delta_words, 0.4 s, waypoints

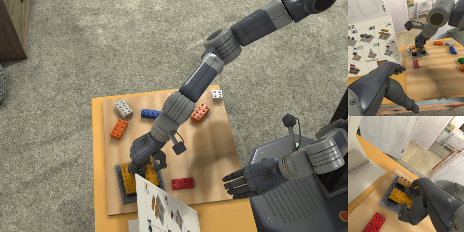R -74 1060 569, 11 98 -15, -97 7 -25, 16, tips 18 25 107, 18 66 108, 6 45 63, -10 43 56, -22 42 51. L 189 984 523, -16 91 39, 92 0 38, 96, tips 15 12 123, 21 -106 124, 4 -106 125, -13 -107 122, -28 -104 102. Base. Camera 1103, 0 81 59, 100 0 0

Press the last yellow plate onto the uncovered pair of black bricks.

R right 2 down 4 away 1 tipnear 1 ccw 1 tipright 1 close 15t499508496i502491496m500499501r500499500l501500500 L right 0 B500500500
